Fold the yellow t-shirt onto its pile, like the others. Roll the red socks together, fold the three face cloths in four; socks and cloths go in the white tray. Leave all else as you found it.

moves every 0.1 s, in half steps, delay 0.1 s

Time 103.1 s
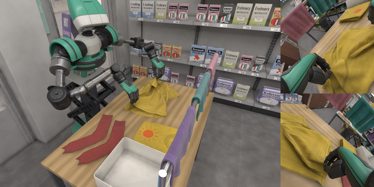C533 R487653463500600500589500454000t517543621i521558624m504558624r488556622l472558609e398620422 L531643523500600500433500574000t515457622i521443625m504443624r487448621l473446609e496611622

R494498501 L486494507502496501500
R492498502 L478494508502496501500
R489498502 L472492510501494503500
R488498504 L468490513501492503500
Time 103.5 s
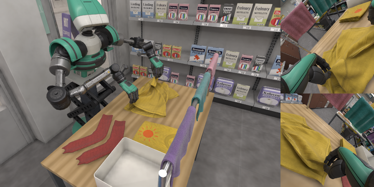C533 R486653463500600500589500454000t517543621i521558624m504558624r488556622l472558609e398620422 L528642524500600501431499573000t515457622i521443625m504443624r487448621l473446609e496611623

R488498504 L467488514502492501500
R486498503 L464488515503492502500
R486498503 L461488516503490502500
R486498503 L462488514502490504500
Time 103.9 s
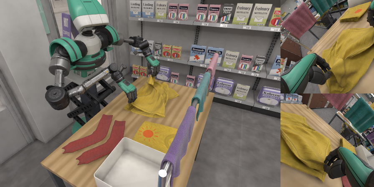C533 R484652464500600500589500454000t517543621i521558624m504558624r488556622l472558609e396619422 L522640527499600502427498569000t515457622i521443625m504443624r487448621l473446609e495609626

R488496504 L464488515501492503500
R488496504 L467488514501492503500
R489498502 L471490512502494501500e498488506
R489498502 L476492508503494502500
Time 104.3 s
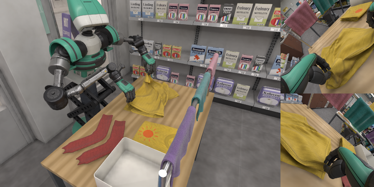C533 R481652465500600500589500453000t517543621i521558624m504558624r488556622l472558609e394619421 L514638530497600502423496564000t515457622i521443625m504443624r487448621l473446609e494608628

L481494507
R496498502 L488496504
hold
L499498502500498500500
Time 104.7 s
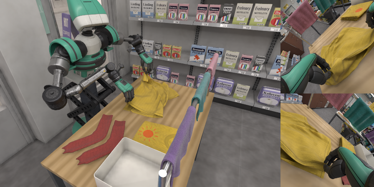C533 R480652465500600500589500453000t517543621i521558624m504558624r488556622l472558609e393619421 L510637531496600503421495562000t515457622i521443625m504444624r487448621l473446609e494607628

hold
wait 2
R500500500
B496500500
B483500500
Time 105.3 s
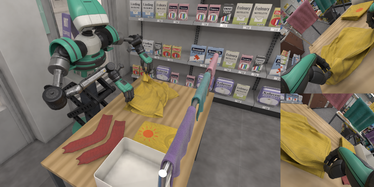C533 R480652465500600500589500454000t517543621i521558624m504558624r488556622l472558609e393619421 L510637531496600503421495561000t515457622i521443625m504444624r487448621l473446609e494607628

B467500500
B453500499
B449500499
B453500499
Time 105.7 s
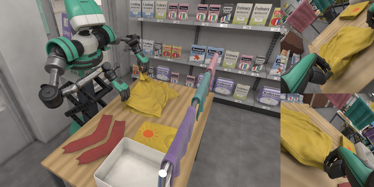C533 R470652470500600500589501453000t517543621i521558624m504558624r488556622l472558609e384619426 L501637536495600504421494561000t515457622i521443625m504444624r487448621l473446609e484607633

R501502498 B467500500
B485500500
hold
hold
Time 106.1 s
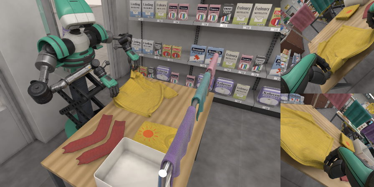C533 R456651477501600500588499453000t517543621i521558624m504558624r488556622l472558609e370619433 L486636544496600503421495561000t515457622i521443625m504444624r487448621l473446609e471607640

hold
hold
hold
hold
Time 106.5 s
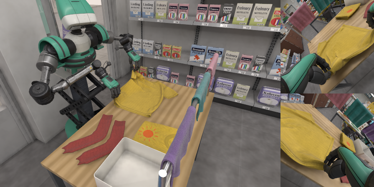C533 R457652476500600500588500453000t517543621i521558624m504558624r488556622l472558609e371619433 L488637543496600503421495561000t515457622i521443625m504444624r487448621l473446609e472607640

hold
hold
hold
hold
